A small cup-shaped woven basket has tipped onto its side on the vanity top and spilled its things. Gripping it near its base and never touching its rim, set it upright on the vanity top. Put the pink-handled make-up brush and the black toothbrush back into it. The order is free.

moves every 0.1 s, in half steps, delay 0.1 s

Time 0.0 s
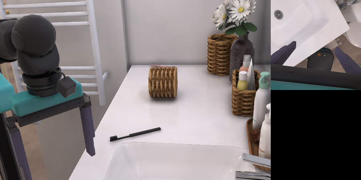C525 R453607394500600500417500444128e435543409

hold
R504500508500498500500
R509502520500496500500
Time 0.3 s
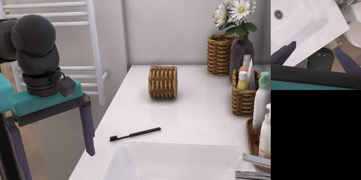C525 R453607394500600500417500444128e435543409

R516504537500494500500
R522504552498492499500
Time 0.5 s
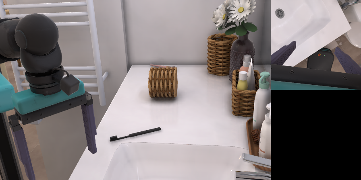C525 R455607397500600500419500442128e435543411

R529504571496488499500
R537504587494486498500
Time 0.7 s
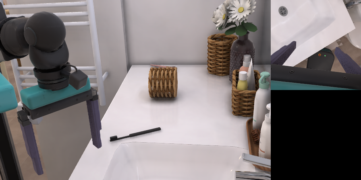C525 R457608403500600499421500439128e437543416

R541504598491484495500
R541504601491486492500
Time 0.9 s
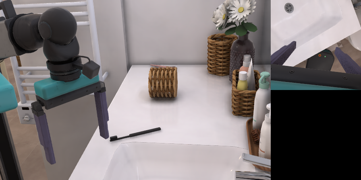C525 R461608413501600496424498435128e439544425

R540502603491486492500
R541502601491484492500
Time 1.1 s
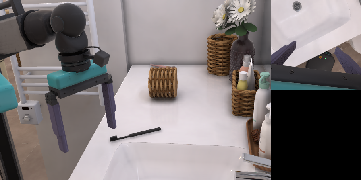C525 R466609424504600492428498431128e441544437

R540502603494484492500
R538502602494484492500
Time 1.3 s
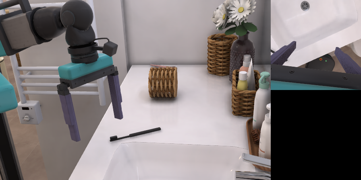C525 R470609435507599489432497427128e442545449

R538500602494484492500
R538500604494484492500
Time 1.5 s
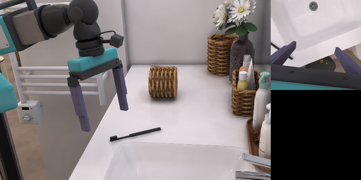C525 R474609446511598486436496423128e443545459

R538502604495484491500
R537502606495482491500
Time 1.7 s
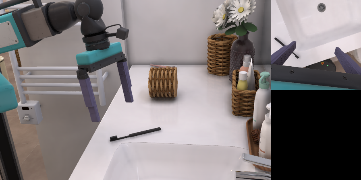C525 R478609457514598484441496420128e444546470

R535502605496482492500
R535500605496484492500
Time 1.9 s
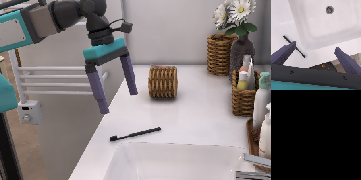C525 R482609468519597483446496416128e444547480

R537500606496484492500
R534502606498484490500
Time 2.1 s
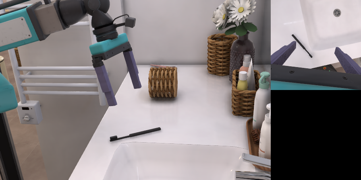C525 R486609480523596483451496413128e445547489

R534502606498484490500
R534502606498486490500
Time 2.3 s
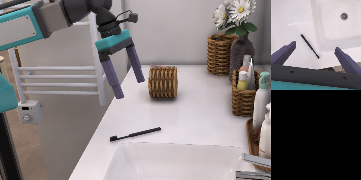C525 R489609491527595483456496410128e446548499

R536502607498486490500
R534502606499486492500
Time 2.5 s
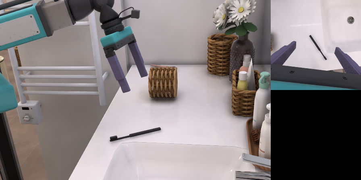C525 R493610502531594483460496408128e447549509

R533502608499486492500
R531504606499486489500
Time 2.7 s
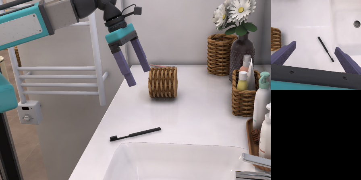C525 R497610514534592484465496406128e448549518

R531506606499486489500
R531506606499488489500
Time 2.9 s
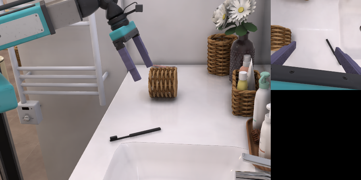C525 R500610526539591484470497405128e449551527

R532506609499488489500
R529510609500490487500
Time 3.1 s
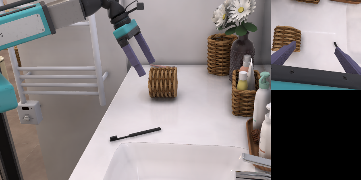C525 R503611537543589485474497404128e450552536

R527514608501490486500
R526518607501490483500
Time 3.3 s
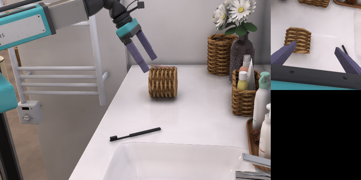C525 R507612549548587487477498403128e451554546

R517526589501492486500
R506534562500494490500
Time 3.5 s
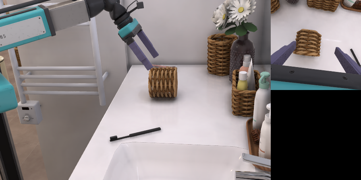C525 R509614560553584488480499402128e450557554

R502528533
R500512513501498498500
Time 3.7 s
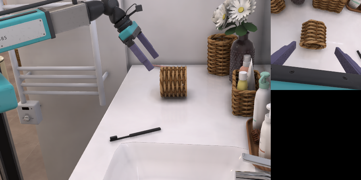C525 R509618566556582489482499402128e449561560

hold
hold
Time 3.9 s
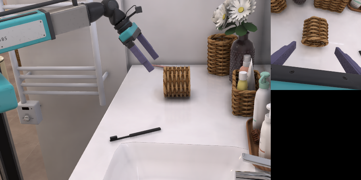C525 R509619567556582490482500402128e449563561

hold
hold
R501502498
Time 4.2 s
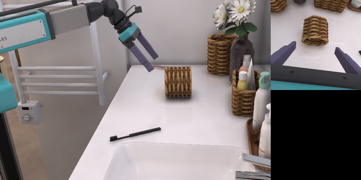C525 R509619566556582490482500402128e448563561

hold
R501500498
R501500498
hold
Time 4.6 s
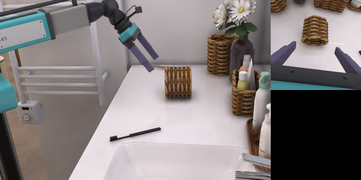C525 R509619566556582490482500402128e449563561

hold
R520500498500498500500
R541498498500496500500
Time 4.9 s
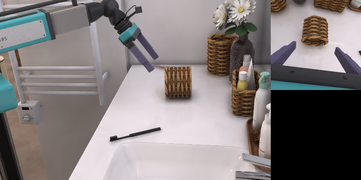C525 R509619566556582490482500402128e449563561

R562496494500494500500
R573496493500492500500
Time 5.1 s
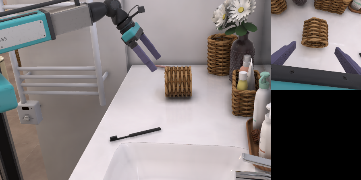C525 R513619566556582491484500401128e452563560

R563504495500492500500
R547512497500494500500
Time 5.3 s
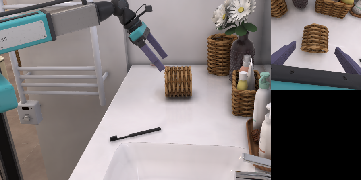C525 R521618565556582492486500401128e460562559

R524510499500496497500
R508504499
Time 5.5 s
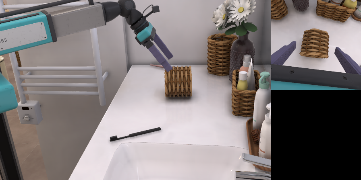C525 R526619565556582493489500401128e465563558

hold
hold
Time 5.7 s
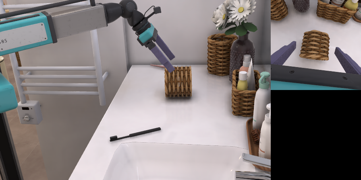C525 R527620565557582494490500401128e465564558

R513518497
R527536496
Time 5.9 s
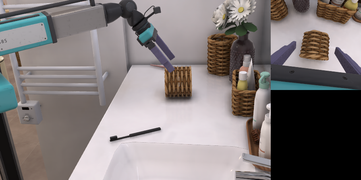C525 R527620565557582494490500401128e465564558

R537548497502500501500
R537550497
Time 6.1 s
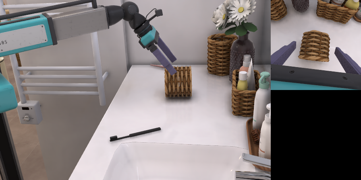C525 R530624564558582494489500401128e467567558

R528542497
R523532498
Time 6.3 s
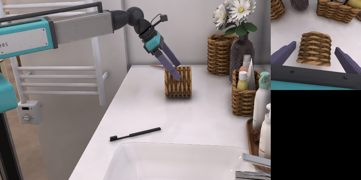C525 R534629564557582494489500401128e472572557

R518526497
R518524497
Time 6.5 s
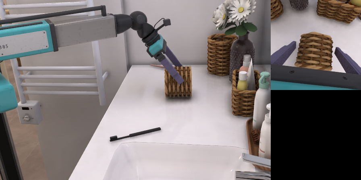C525 R536633564557582494490500401128e474575557

R517524498
R517524498
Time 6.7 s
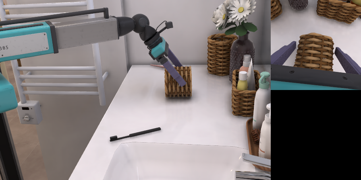C525 R538635563557582494490500401128e476577557

R517522498
R514518499
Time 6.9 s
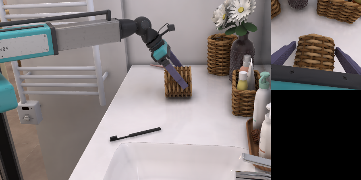C525 R540638563557582494489500401128e477579557

R507512498
hold
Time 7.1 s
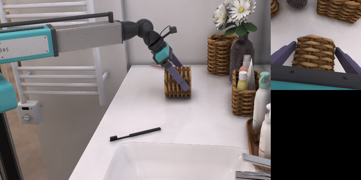C525 R542640563557582494490500401128e479581557

R500500500
hold
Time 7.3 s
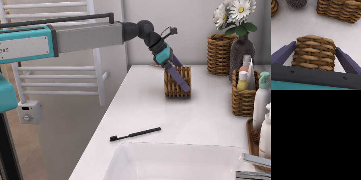C525 R542640563557582495490501401128e479582557

hold
hold
R500500500500500500484
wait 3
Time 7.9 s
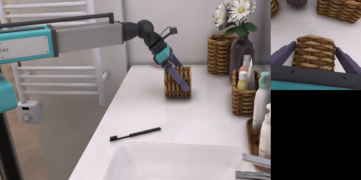C525 R542640563557582494490500401128e479581557

hold
hold
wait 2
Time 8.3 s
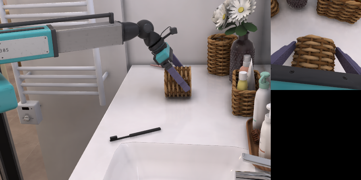C525 R542640563557582494489500401125e479581557

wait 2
R502496501503502503500
R500486500508508506500
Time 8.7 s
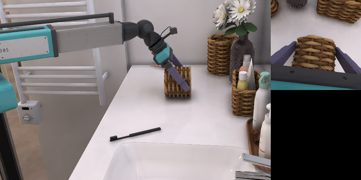C525 R542640563557582494490500401125e479581557

R500482500515514510500
R500484500521520515500
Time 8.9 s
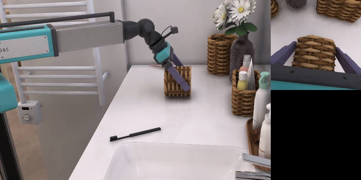C525 R542639563555583495487503401125e480580557

R498488499524522518500
R497492500526524519500
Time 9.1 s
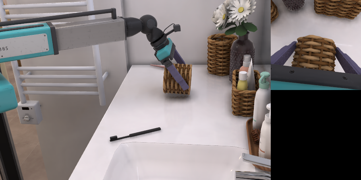C525 R542637563551586498480509403125e483576555

R496492502524524518500
R496494502524524518500
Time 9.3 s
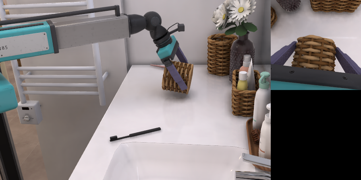C525 R541637563545589502470517406125e487574553

R494496501526522516500
R494498501527522517500
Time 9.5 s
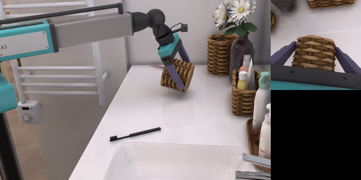C525 R541636563539592506460523411125e490572550

R492498501526524519500
R493498502524524518500
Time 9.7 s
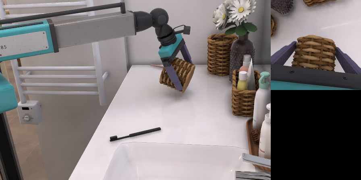C525 R540636564534593512452529417125e492571547

R492500504524522518500
R490500502526522516500
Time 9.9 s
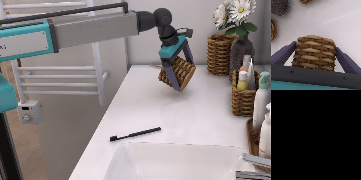C525 R539636564529594518442533425125e495570544

R492502501526524516500
R492504501526524519500
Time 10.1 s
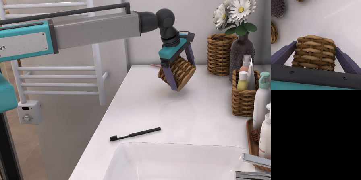C525 R538636564525593525434535434125e496570540

R493504502526522519500
R493506502526522516500
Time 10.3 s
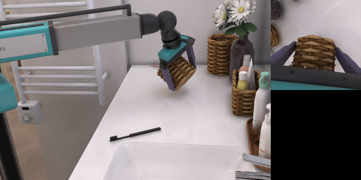C525 R537636564522592531426537444125e498571536

R490508502526522516500
R490508502524524518500
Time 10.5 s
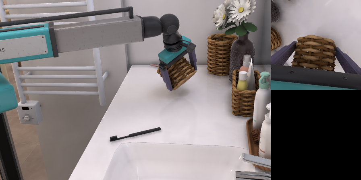C525 R537637565519590538420537453125e499573532

R493508502526524519500
R493508502527522517500
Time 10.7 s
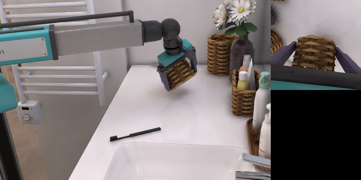C525 R535638565517588545414535464125e499576528

R493510502526522516500
R493512502524522518500
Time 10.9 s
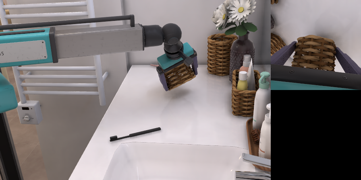C525 R535639565516584552409532475125e499579524

R493514502524524518500
R494514501526524516500
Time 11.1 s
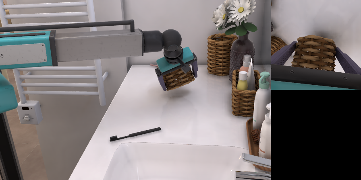C525 R534640566515580558405528486125e499583520

R496514502526522516500
R499516502526522519500
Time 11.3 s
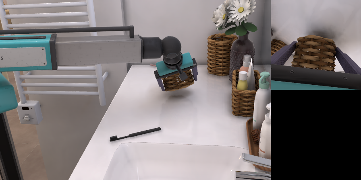C525 R533642566516575564403523498125e497587517

R499520502526524519500
R499520502526524516500
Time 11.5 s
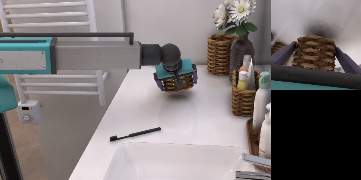C525 R533643566517570570402516508125e497592514

R499520502523520513500
R500520500518518512500
